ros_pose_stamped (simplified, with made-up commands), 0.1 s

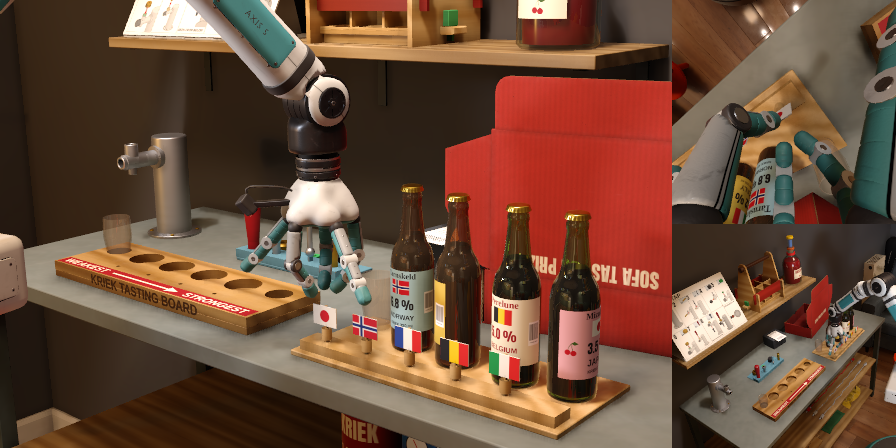R 566 -220 104, 1 0 -100, 98 -20 1, 22, tips 0 -19 146, 112 -36 130, 11 15 146, -11 15 146, -112 -37 130. Camera -522 -933 510, 82 52 -24, 53 -85 -2
pose: {position: {x: 0.5663, y: -0.2197, z: 0.1038}, orientation: {x: 0.776, y: 0.631, z: 0.003, w: 0.002}}
gripper: {position: 0.0217}
thumb: {thumb_x: 0.0000, thumb_y: -0.0192, thumb_z: 0.1465}
index: {index_x: 0.1120, index_y: -0.0361, index_z: 0.1301}
middle: {middle_x: 0.0110, middle_y: 0.0150, middle_z: 0.1464}
ring: {ring_x: -0.0109, ring_y: 0.0152, ring_z: 0.1465}
little: {little_x: -0.1121, little_y: -0.0366, little_z: 0.1299}

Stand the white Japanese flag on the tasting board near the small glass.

pose: {position: {x: 0.5639, y: -0.2280, z: 0.0948}, orientation: {x: 0.774, y: 0.633, z: 0.001, w: -0.001}}
gripper: {position: 0.0213}
thumb: {thumb_x: 0.0000, thumb_y: -0.0193, thumb_z: 0.1465}
index: {index_x: 0.1136, index_y: -0.0366, index_z: 0.1292}
middle: {middle_x: 0.0111, middle_y: 0.0150, middle_z: 0.1464}
ring: {ring_x: -0.0116, ring_y: 0.0159, ring_z: 0.1459}
little: {little_x: -0.1138, little_y: -0.0368, little_z: 0.1280}
